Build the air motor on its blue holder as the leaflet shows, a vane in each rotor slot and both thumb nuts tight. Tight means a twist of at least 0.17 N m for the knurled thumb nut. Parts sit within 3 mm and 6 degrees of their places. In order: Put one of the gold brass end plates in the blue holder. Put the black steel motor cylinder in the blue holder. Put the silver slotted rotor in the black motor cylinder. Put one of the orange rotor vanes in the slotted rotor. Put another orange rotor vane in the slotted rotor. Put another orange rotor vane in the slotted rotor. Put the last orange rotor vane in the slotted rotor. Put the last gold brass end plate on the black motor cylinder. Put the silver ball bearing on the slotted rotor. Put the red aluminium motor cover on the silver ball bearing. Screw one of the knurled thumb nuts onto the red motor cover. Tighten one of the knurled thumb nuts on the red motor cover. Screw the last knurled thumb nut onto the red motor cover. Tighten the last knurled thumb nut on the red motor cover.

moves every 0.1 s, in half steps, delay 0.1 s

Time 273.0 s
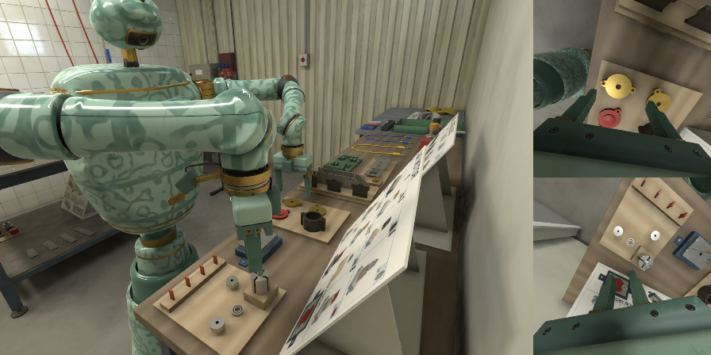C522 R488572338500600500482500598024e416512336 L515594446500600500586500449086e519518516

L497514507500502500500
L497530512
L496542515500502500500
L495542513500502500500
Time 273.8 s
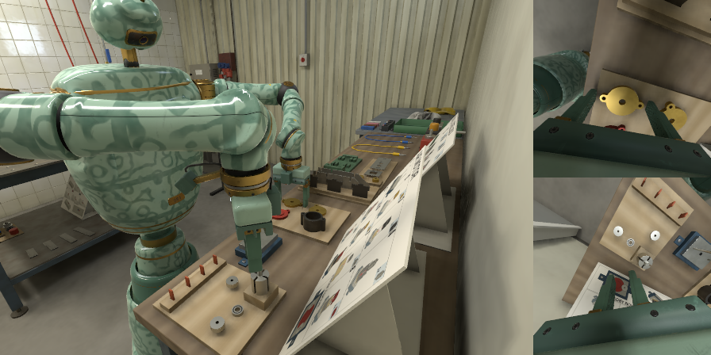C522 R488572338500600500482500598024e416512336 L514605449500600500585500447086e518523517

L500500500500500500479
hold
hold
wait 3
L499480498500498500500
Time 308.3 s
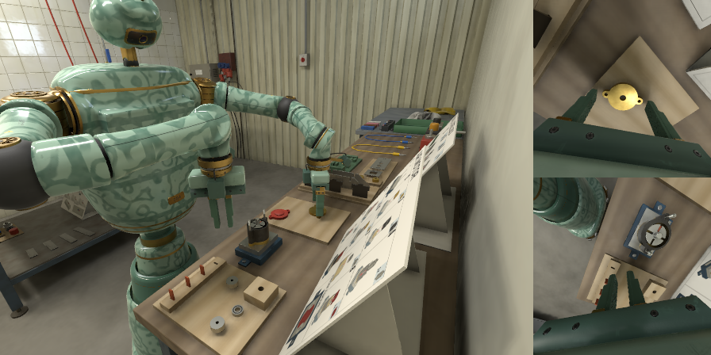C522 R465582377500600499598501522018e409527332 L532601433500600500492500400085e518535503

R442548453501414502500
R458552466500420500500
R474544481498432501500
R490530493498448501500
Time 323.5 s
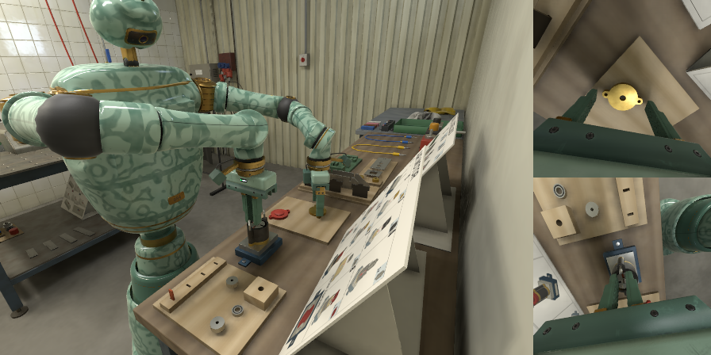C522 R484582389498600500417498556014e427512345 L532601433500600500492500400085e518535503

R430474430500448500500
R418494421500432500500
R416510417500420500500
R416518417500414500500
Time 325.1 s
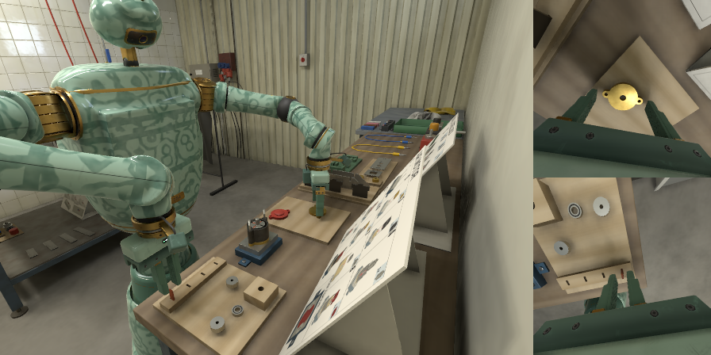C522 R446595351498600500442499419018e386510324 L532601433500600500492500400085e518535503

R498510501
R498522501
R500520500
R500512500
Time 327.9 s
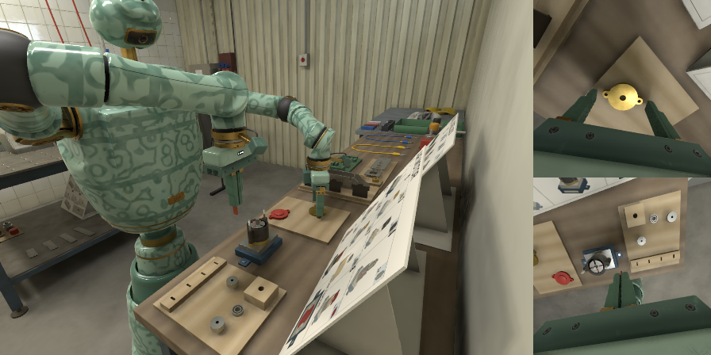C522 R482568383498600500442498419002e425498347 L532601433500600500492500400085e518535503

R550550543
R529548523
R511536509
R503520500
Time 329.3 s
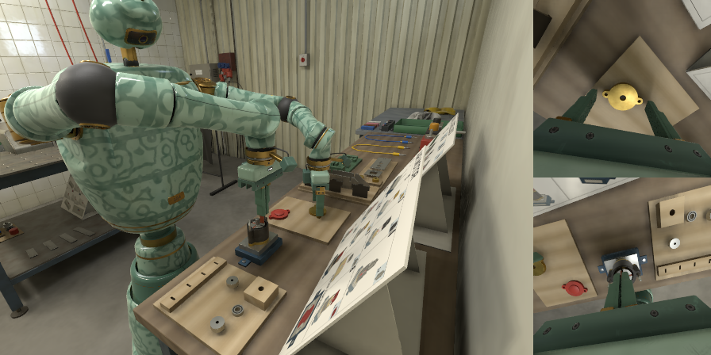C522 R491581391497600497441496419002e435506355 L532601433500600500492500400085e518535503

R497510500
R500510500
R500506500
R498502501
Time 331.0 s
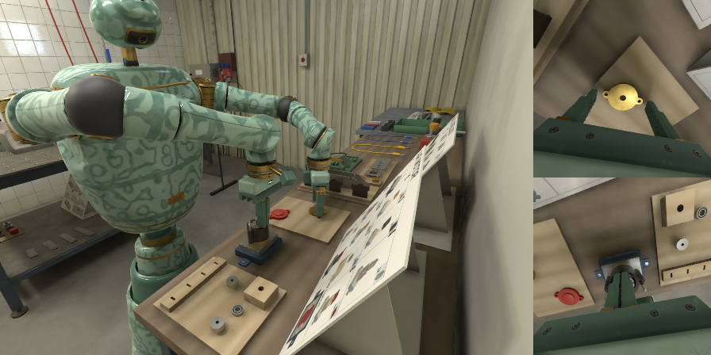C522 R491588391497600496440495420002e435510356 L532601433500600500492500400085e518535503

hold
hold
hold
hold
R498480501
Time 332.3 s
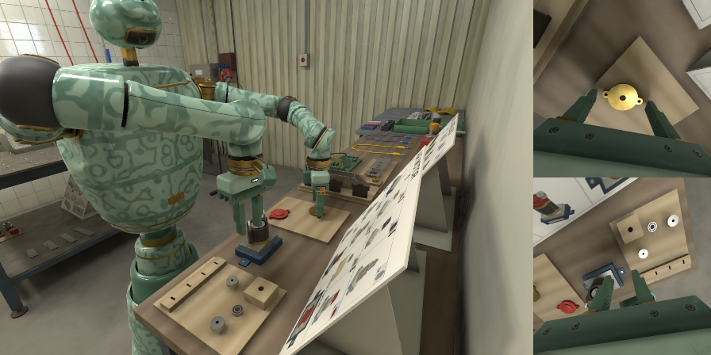C522 R483579369497600497424496435034e421504342 L532601433500600500492500400085e518535503

R463516401500542500500
R464522402499542498500
R464526405499542498500 L500500500
R468534417502538499500 L499510498
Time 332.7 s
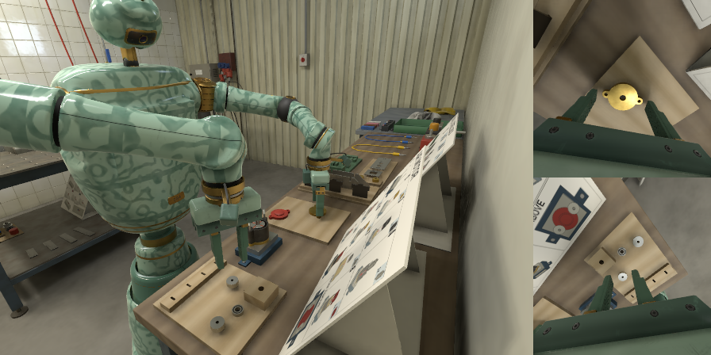C522 R474583346498600499406498465034e406508331 L532601433500600500492500400085e518535503

R476536436502534499500 L497520500
R485536462500530500500 L498520501
R494528482499524498500 L500512500500500500481
R497514492
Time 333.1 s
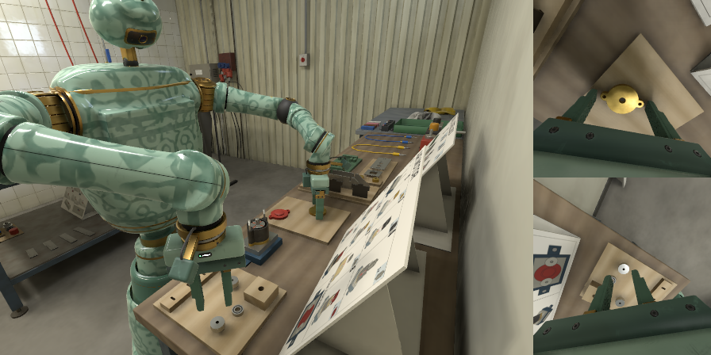C522 R470590334498600500401498487034e403512329 L532604432500600500492500400085e518537503

R497504500500504500500
R498500501
hold
hold
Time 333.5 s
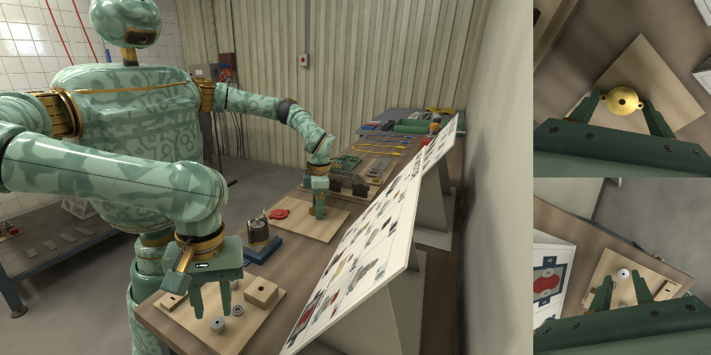C522 R470592333499600500400499493034e402513329 L532605432500600500492500400074e518537503

L497482500500504500500
L492462496500510500500
L480436482500514500500
L465422468500516500500
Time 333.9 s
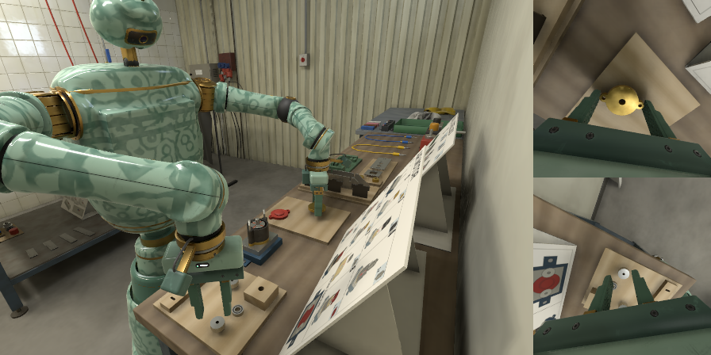C522 R470592333499600500400499493034e402513329 L531600432500600500487500401074e518536503

L449422456500518500500
L437432447500520500500
L430444440500522500500
L427454436500524500500
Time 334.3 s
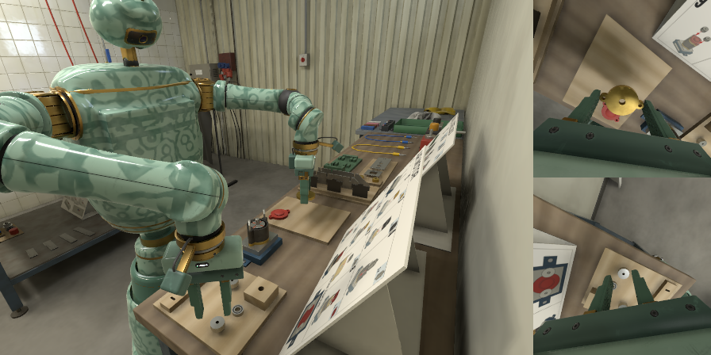C522 R470592333499600500400499493034e402513329 L519584422500600500473500404074e520528496

L423462434500522500500
L421470434498522501500
L421478434498522501500
L421484434500522500500
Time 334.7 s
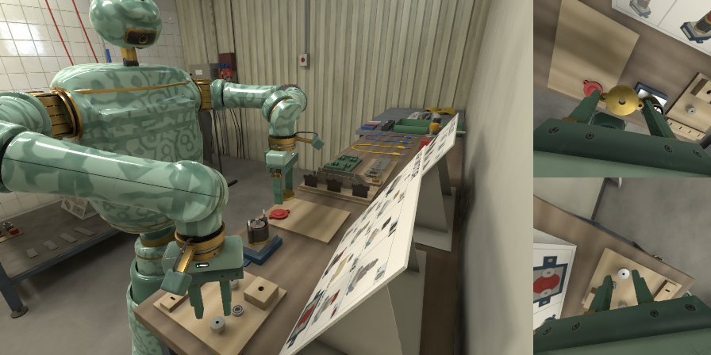C522 R470592333499600500400499493034e402513329 L503577408500600500457500410074e518524481

L428494441500520500500
L439504450498518501500
L459514468498514501500
L477516482498510501500
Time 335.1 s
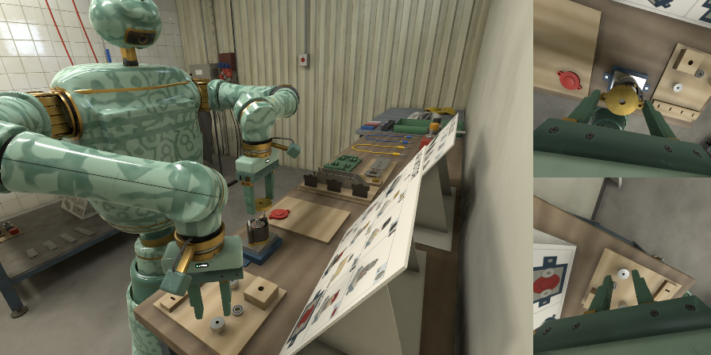C522 R470592333499600500400499493034e402513329 L489577396500600500444500417074e512523466

L490510493500506500500
hold
hold
hold
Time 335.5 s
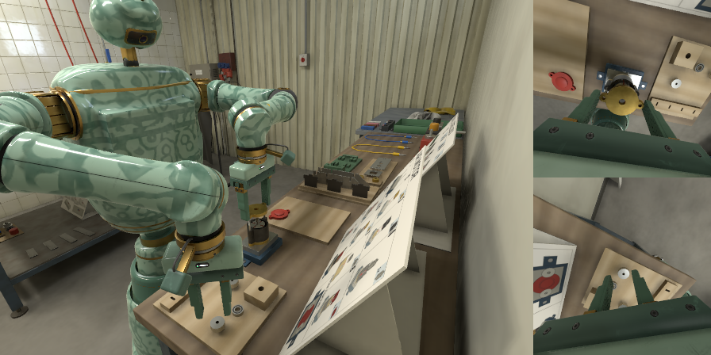C522 R470592333499600500400499493034e402513329 L487579394500600500441500419074e511525463

hold
L500502503
L498506501
L500508500
L500508500
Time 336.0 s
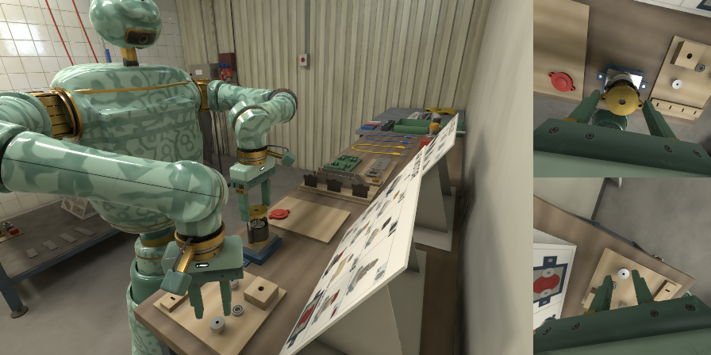C522 R470592333499600500400499493034e402513329 L487581394500600500441500419074e511526463

L498508501
L498508501
L498510501
L498510501
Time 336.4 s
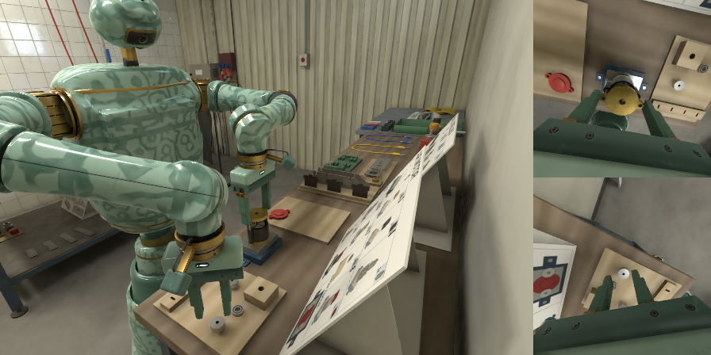C522 R470592333499600500400499493034e402513329 L487583394500600500441500419074e510527463

L498510501
L501508502
L501506502
hold
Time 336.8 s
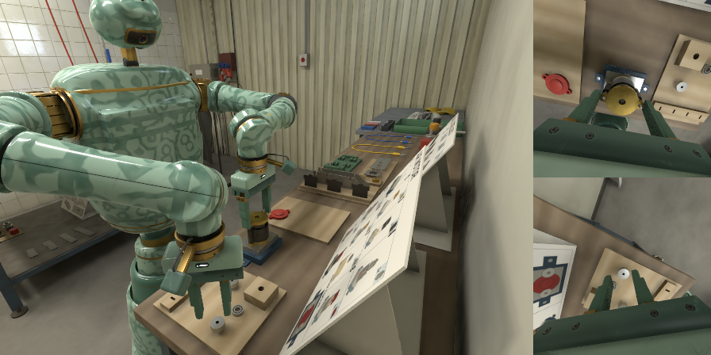C522 R470592333499600500400499493034e402513329 L487585394500600500441500419074e510529463

hold
L498498501
hold
L498500501
L498504501
L498506501
L500506500
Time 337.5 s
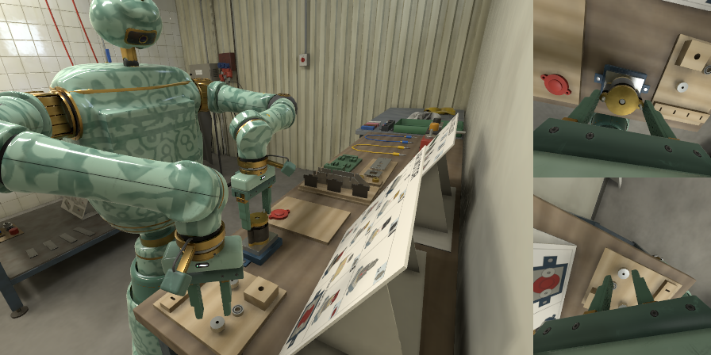C522 R470592333499600500400499493034e402513329 L487586394500600500441500419074e510530463

L500508500
L498508501
L498504501
hold
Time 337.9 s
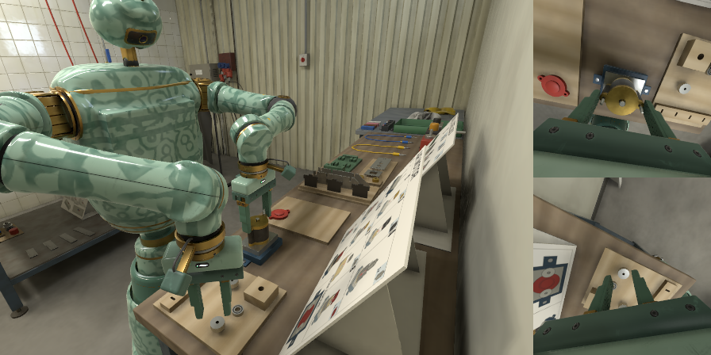C522 R470592333499600500400499493034e402513329 L487588394500600500441500419074e510531463

hold
L500502500500500500510
hold
hold
hold
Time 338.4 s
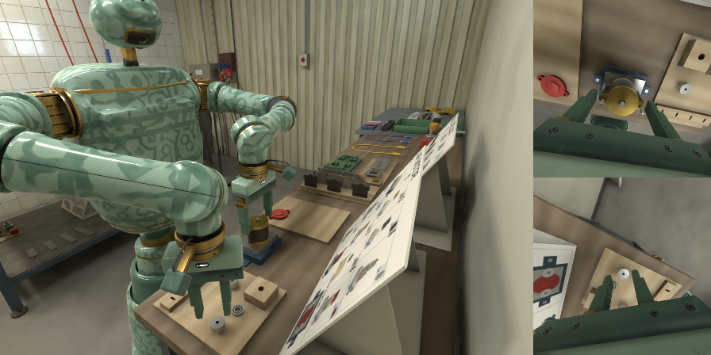C522 R470592333499600500400499493034e402513329 L487588394500600501441500419084e510531463

L500498503
hold
hold
hold
R509494516 L498480501
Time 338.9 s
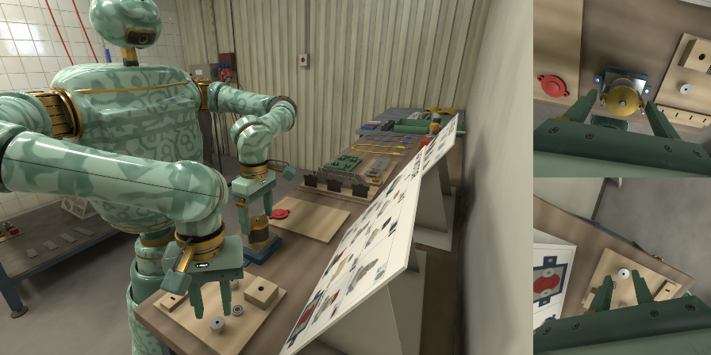C522 R470592333499600500400499493034e402513329 L487588395500600500441500419084e510531463

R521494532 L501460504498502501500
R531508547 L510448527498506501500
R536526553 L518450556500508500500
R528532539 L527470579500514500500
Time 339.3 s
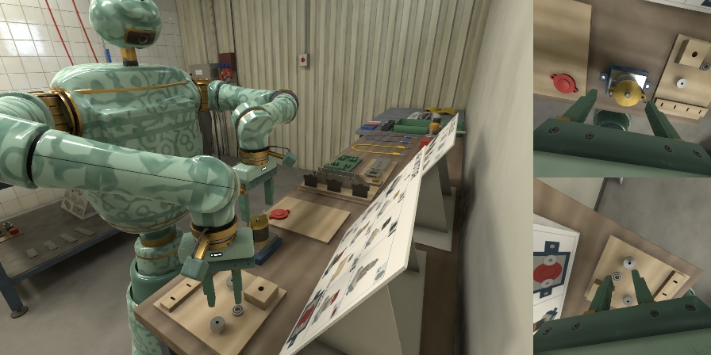C522 R475593340498600500400498493034e407513331 L488580399499600500439499421084e512527466

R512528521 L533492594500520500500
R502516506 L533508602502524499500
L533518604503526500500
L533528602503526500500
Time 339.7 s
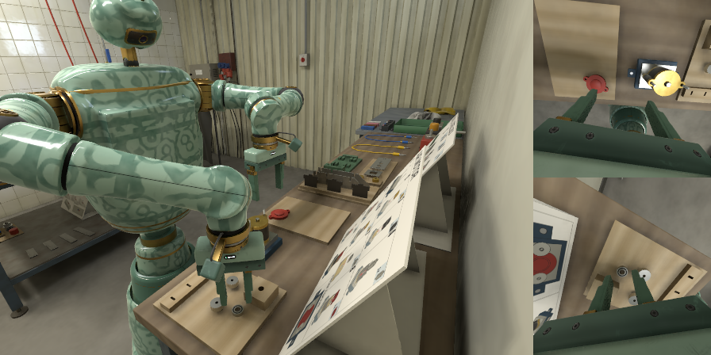C522 R477598344498600500400498493034e412517333 L495579418500600499428499431084e518526485

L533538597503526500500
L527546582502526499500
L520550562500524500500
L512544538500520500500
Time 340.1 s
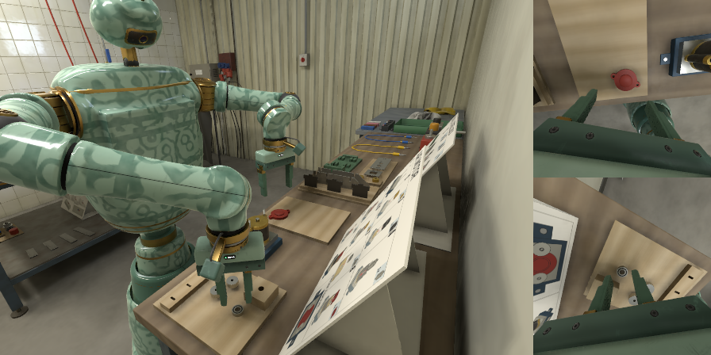C522 R477598344499600500400499493034e412517333 L502587437500600499416499446084e519532506

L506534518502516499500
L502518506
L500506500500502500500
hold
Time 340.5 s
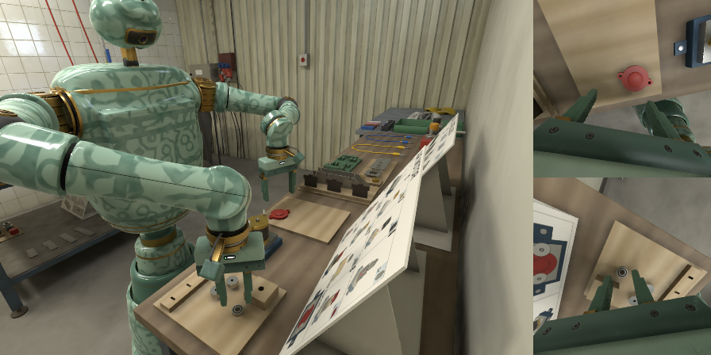C522 R477598344499600500400499493034e412517333 L503593440500600500411500454084e517537512

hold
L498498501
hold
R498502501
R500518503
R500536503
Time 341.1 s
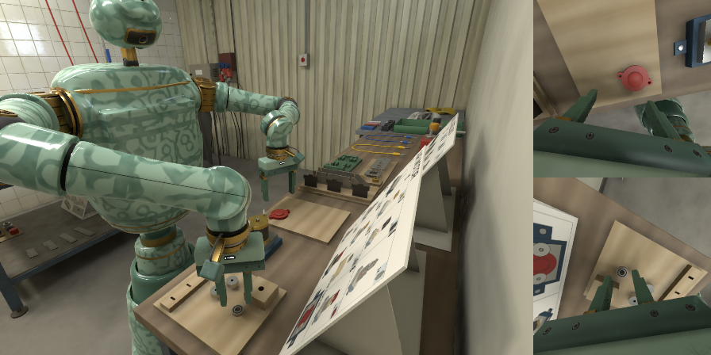C522 R477599344499600500400499493034e412517333 L503593441499600499411499454084e517537512

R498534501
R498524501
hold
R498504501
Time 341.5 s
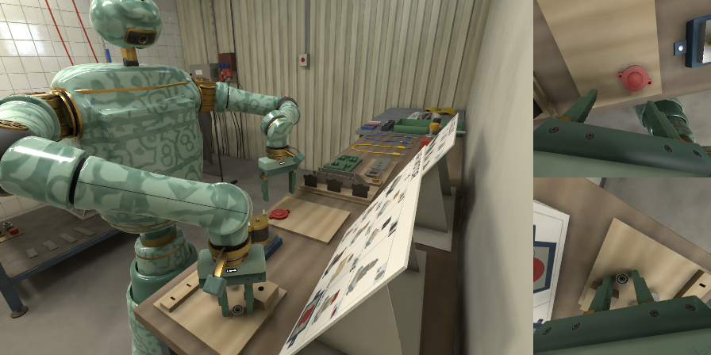C522 R477606344499600500400499493034e413521334 L503593441499600499411499454084e517537512

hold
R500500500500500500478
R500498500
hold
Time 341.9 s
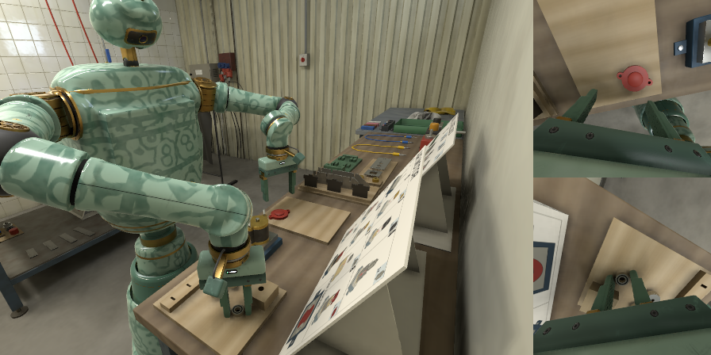C522 R477606344499600500400499493021e413522334 L503593440499600499411499454084e517537512

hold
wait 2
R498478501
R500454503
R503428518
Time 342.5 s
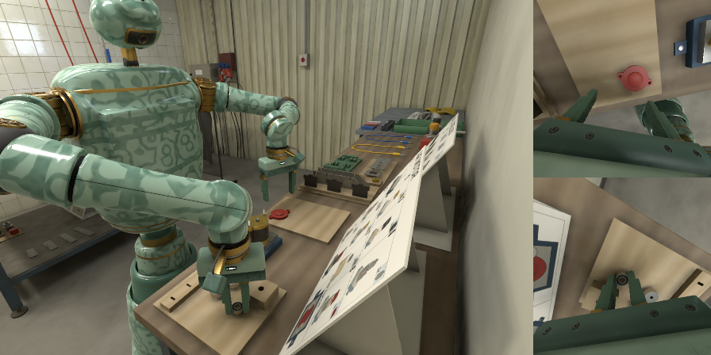C522 R477603344499600500400499493021e412521334 L503593440499600499411499454084e517537512

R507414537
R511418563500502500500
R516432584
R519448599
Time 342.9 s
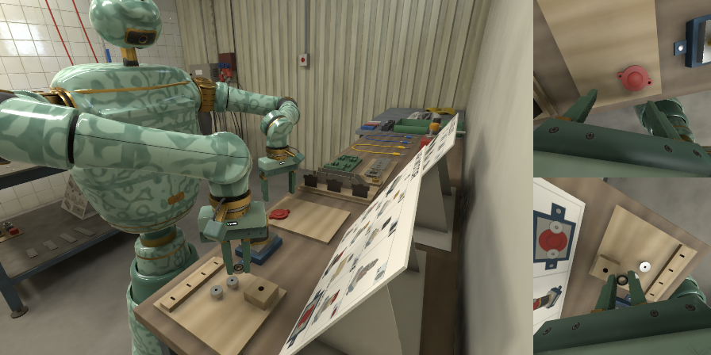C522 R480584357499600500400499494021e415509336 L503593440499600499411499454084e517537512

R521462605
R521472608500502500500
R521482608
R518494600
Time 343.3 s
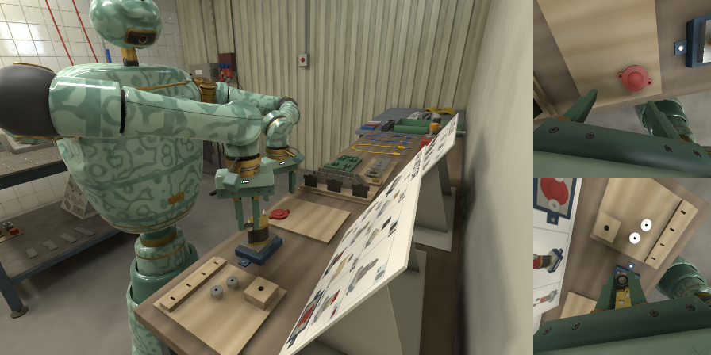C522 R485578380499600499400499495021e425506345 L503593441499600500411499454084e517537512

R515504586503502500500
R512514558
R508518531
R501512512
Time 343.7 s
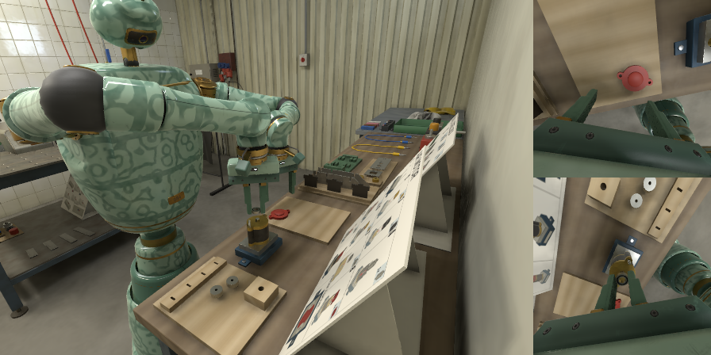C522 R488581393498600500400498496021e432508352 L503593441499600499411499454084e517537512

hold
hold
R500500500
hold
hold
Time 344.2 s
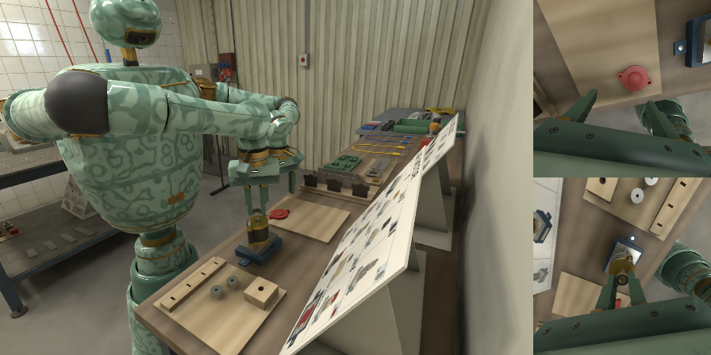C522 R488581393499600500400499496021e432508352 L503593441499600499411499454084e517537512

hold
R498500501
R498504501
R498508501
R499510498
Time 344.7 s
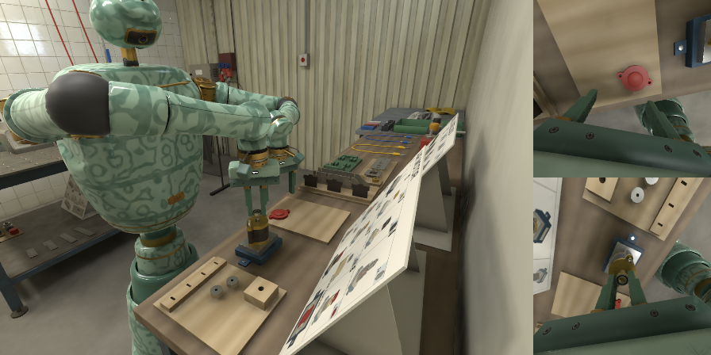C522 R488582393499600500400499496021e432509352 L503593441499600499411499454084e517537512

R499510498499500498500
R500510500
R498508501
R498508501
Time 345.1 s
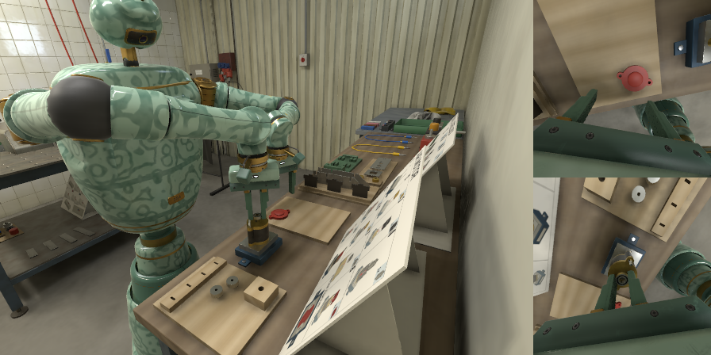C522 R488585393499600499400499496021e432510352 L503593441499600499411499454084e517537512

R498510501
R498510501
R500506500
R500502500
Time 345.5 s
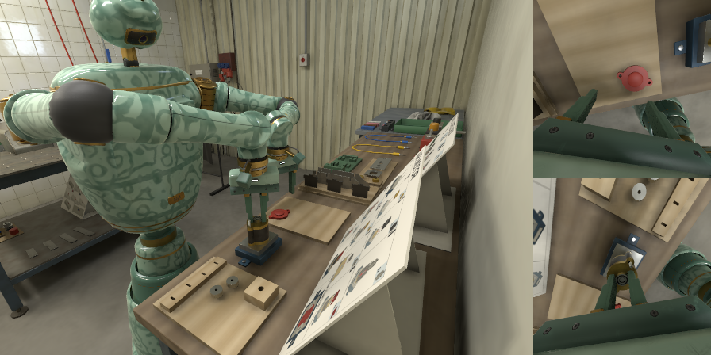C522 R487587393499600500400499496021e433511352 L503593441499600499411499454084e517537512

hold
hold
R500500500500500500510
hold
hold
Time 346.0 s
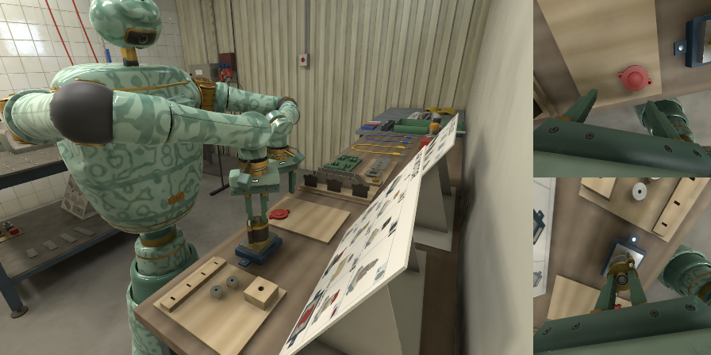C522 R488587393499600500400499496031e433511352 L503593441499600499411499454084e517537512

hold
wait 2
R498478501 L498498487
R494458495 L497500472
R480454465500494500500 L495512462
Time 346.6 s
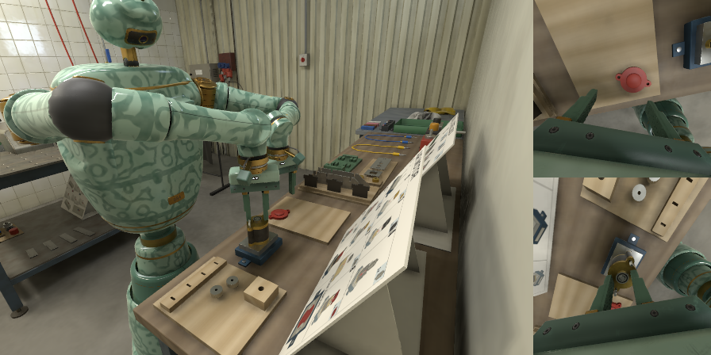C522 R488584393499600499400499496031e433511352 L503593439499600499411499454084e517537511

R464464432500486500506 L494526460
R452482409500480500500 L495530472
R449496401501476502500e427496439 L498524487
R449508401500472503500 L499514496
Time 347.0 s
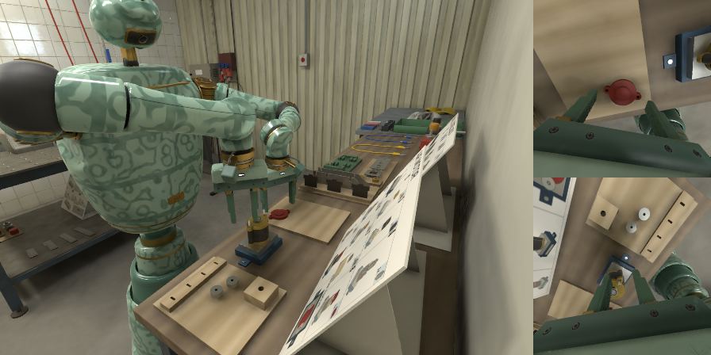C522 R480578378500600500401500485037e423505343 L502598432499600500411499454084e517540503

R449516401498470501500 L500504500500500500500
R449524401500470500500
R450534406498470501500
R457544420498470501500
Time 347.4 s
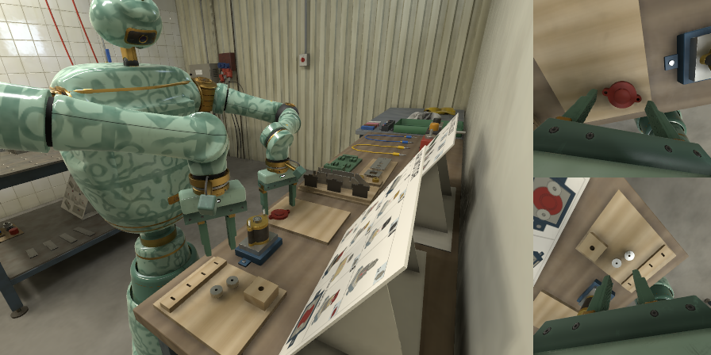C522 R469582357499600500407500463037e407506332 L502600431499600500411499454084e517541503

R466546438498474501500
R479542461500478500500
R489534481500482500500
R497520495
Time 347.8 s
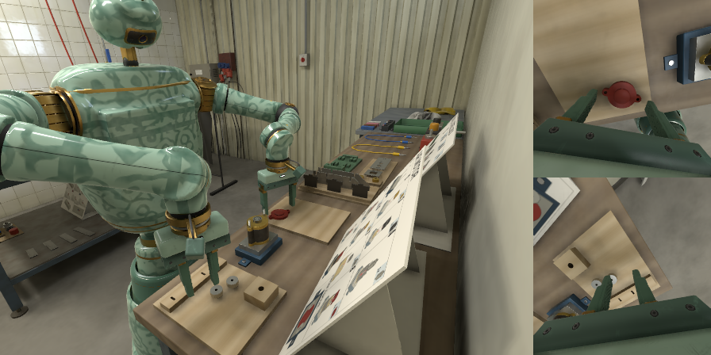C522 R462592345499600501416499446037e398510328 L502599431499600500411499454084e517541503

hold
hold
hold
hold
L500514500
